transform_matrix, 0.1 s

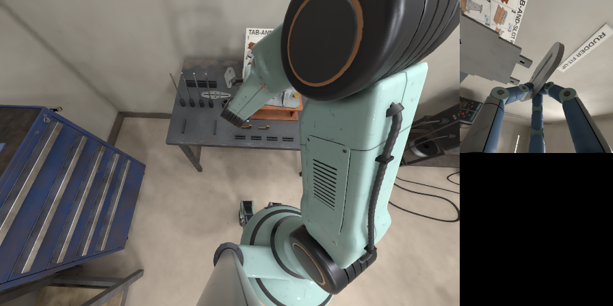R 547 103 1130, 90 -43 10, -10 2 100, 1, tips 0 -12 146, 7 3 145, -3 4 142. Base. Camera 29 213 1500, 37 2 -93, 5 -100 0
matrix: 0.427 -0.098 0.899 0.547 0.904 0.017 -0.428 0.103 0.027 0.995 0.096 1.130; gripper: 0.001; thumb: 0.000 -0.012 0.146; index: 0.007 0.003 0.145; middle: -0.003 0.004 0.142
base: 0.000 0.000 0.000

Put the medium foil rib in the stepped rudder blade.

matrix: 0.485 -0.096 0.869 0.577 0.874 0.023 -0.485 0.073 0.027 0.995 0.095 1.139; gripper: 0.019; thumb: -0.001 0.014 0.129; index: -0.006 -0.017 0.131; middle: 0.015 -0.014 0.123
